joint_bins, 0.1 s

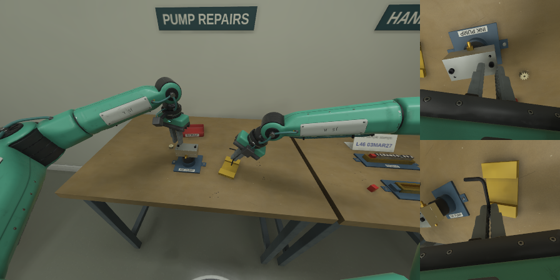R joints 119 50 -125 120 -82 41 90, 545 -151 903, 25 43 -87, -37 -78 -50, 4. L joints 92 26 -80 91 -88 100 -146, 609 82 960, 1 -1 -100, 53 85 0, 18. Torso joints 519. Camera 141 -9 1323, 78 -7 -62, -9 -100 0

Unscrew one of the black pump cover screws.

123 127 128 128 122 125 133 1 128 128 128 128 128 128 128 41 128
